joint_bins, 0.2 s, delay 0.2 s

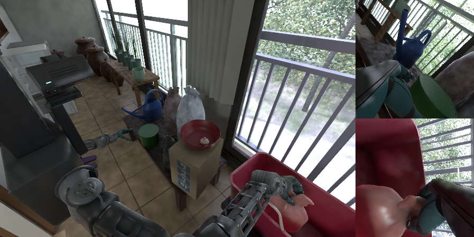R joints 78 78 -80 73 52 -43 -10, 605 -724 335, 10 -67 -74, 99 13 2, 20, tips 16 29 124, 22 65 125, 3 61 125, -12 63 122. L joints -33 34 1 113 -53 -6 165, 464 318 129, 69 -67 -27, -69 -72 2, 96, tips 15 12 123, 21 -106 124, 4 -106 125, -13 -107 122. Torso joints 190. Base. Camera 72 -625 1002, 55 57 -61, 69 -72 -4

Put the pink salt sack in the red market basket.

128 128 128 129 128 128 129 134 127 114 127 128 142 128 128 143 128 128 140 127 128 128 129 128 128 128 128 255 128 128 128 128 128 128 128 128 128 128 128 128 128 128 128 128
